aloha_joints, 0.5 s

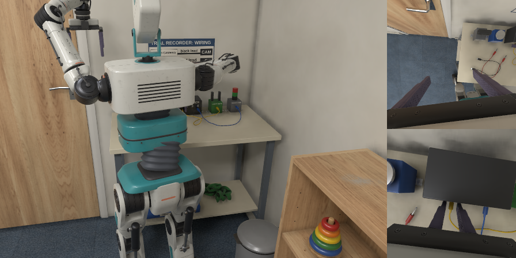R joints 95 58 -109 95 83 -69 52, 520 -347 49, 17 -4 -98, -23 -97 0, 30. L joints 145 18 -129 65 -38 101 -147, 484 175 421, 0 0 -100, 0 -100 0, 128. Torso joints 387. Base. Camera -1088 358 701, 82 -40 -41, -43 -90 2
[2.529, 0.321, -2.244, 1.133, -0.671, 1.757, -2.562, 1.00, 1.653, 1.009, -1.895, 1.659, 1.448, -1.205, 0.912, 0.24, 0.387, 0.000, 0.000, 0.000]

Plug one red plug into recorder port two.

[2.528, 0.321, -2.245, 1.132, -0.671, 1.757, -2.563, 1.00, 1.753, 1.099, -1.846, 1.958, 1.405, -1.367, 1.249, 0.28, 0.387, 0.000, 0.000, 0.000]
